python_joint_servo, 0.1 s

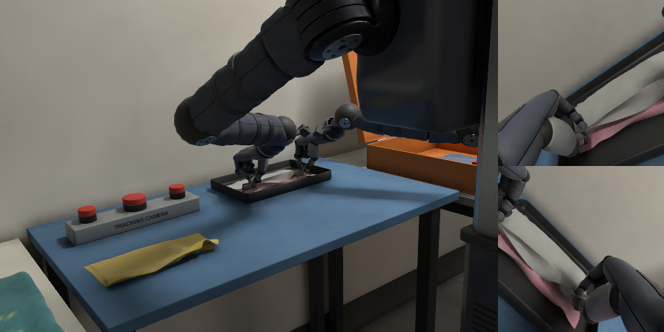R joints 24 25 -36 91 12 -50 25, 617 -152 37, 25 1 -97, 94 24 25, 0, tips 15 38 123, 17 53 124, 7 45 63, -10 43 56, -22 42 51. L joints 57 19 -91 86 7 -71 93, 603 39 36, 24 1 -97, -96 -12 -24, 0, tips 16 -39 123, 17 -54 124, 6 -45 63, -10 -43 56, -22 -41 51. Torso joints 753. Base. Camera -507 734 441, 82 -51 -26, -54 -84 -6
right.servo_j([0.416, 0.439, -0.631, 1.593, 0.202, -0.864, 0.442])
right.gripper.move(0.000)
right.move_thumb(0.015, 0.038, 0.123)
right.move_index(0.017, 0.053, 0.124)
right.move_middle(0.007, 0.045, 0.063)
right.move_ring(-0.010, 0.043, 0.056)
right.move_little(-0.022, 0.042, 0.051)
left.servo_j([0.995, 0.340, -1.580, 1.500, 0.114, -1.240, 1.623])
left.gripper.move(0.000)
left.move_thumb(0.016, -0.039, 0.123)
left.move_index(0.017, -0.054, 0.124)
left.move_middle(0.006, -0.045, 0.063)
left.move_ring(-0.010, -0.043, 0.056)
left.move_little(-0.022, -0.041, 0.051)
torso.move(0.753)
base.move(0.000, 0.000, 0.000)

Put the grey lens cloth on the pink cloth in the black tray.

right.servo_j([0.401, 0.443, -0.630, 1.609, 0.203, -0.878, 0.448])
right.move_thumb(0.017, 0.051, 0.119)
right.move_index(0.019, 0.041, 0.119)
right.move_ring(-0.010, 0.042, 0.056)
right.move_little(-0.021, 0.041, 0.051)
left.servo_j([0.985, 0.345, -1.580, 1.518, 0.113, -1.254, 1.624])
left.move_thumb(0.017, -0.052, 0.118)
left.move_index(0.019, -0.042, 0.119)
left.move_little(-0.021, -0.041, 0.051)
